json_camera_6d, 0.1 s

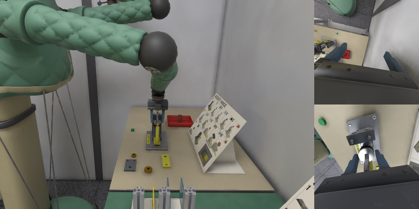R 0 90 1168, -4 94 33, 100 2 4, 49. L -313 -565 1459, -4 94 33, -2 -33 94, 110. Base. Camera 602, 3 -94 -33
{"right": {"position": [0.000, 0.090, 1.168], "rotation": [-0.028, -0.335, 0.942, 0.999, 0.025, 0.038], "gripper": 0.049}, "left": {"position": [-0.313, -0.565, 1.459], "rotation": [-0.999, -0.027, -0.030, -0.019, -0.331, 0.943], "gripper": 0.110}, "base": [0.000, 0.000, 0.000]}

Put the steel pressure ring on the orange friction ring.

{"right": {"position": [0.000, 0.092, 1.168], "rotation": [-0.028, -0.333, 0.942, 0.999, 0.025, 0.039], "gripper": 0.062}, "left": {"position": [-0.313, -0.565, 1.459], "rotation": [-0.999, -0.027, -0.030, -0.019, -0.331, 0.944], "gripper": 0.110}, "base": [0.000, 0.000, 0.000]}
